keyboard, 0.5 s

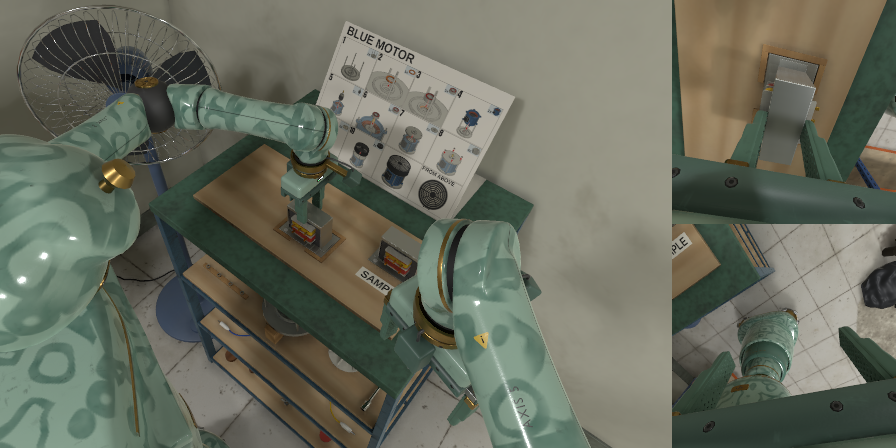R 126 529 221, 0 100 0, 57 0 -82, 110. L -16 732 631, 0 100 0, -63 0 -78, 36. Camera 823, 4 77 63, 100 -5 0

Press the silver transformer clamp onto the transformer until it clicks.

L> d1 r10 x35
